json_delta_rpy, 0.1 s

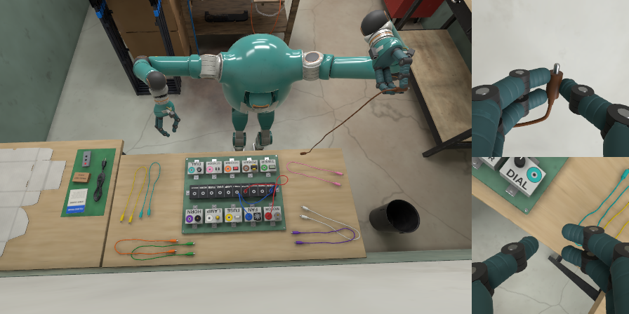R 331 -430 1056, 45 1 -89, 59 -75 29, 21, tips 0 -20 146, 12 19 147, -12 18 146. L 461 293 1476, 100 0 0, 0 1 100, 8, tips 0 16 147, 12 -8 146, -12 -10 147. Base. Camera 836 -145 1951, -38 1 -93, 4 100 -1

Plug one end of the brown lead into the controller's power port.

{"left": {"grip": 0.00}, "base": {"forward": 1.3, "left": 0.8, "turn_left": 0.0}}
